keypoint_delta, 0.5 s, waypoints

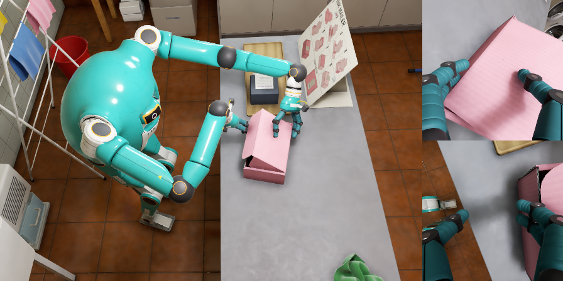R -6 1297 902, 20 92 34, 95 -10 -30, 69, tips 0 -44 146, 12 42 146, -12 42 146. L 190 1274 845, -20 71 -67, -79 -53 -32, 78, tips 0 46 145, 12 -41 147, -12 -57 147. Base. Camera 1386, -6 84 54, 100 7 0

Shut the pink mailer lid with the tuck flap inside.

R494494513598500492578436464t500501500i500503500m500504500 L500499499498499498502505506t500502500i500495500m500504500 B500500500
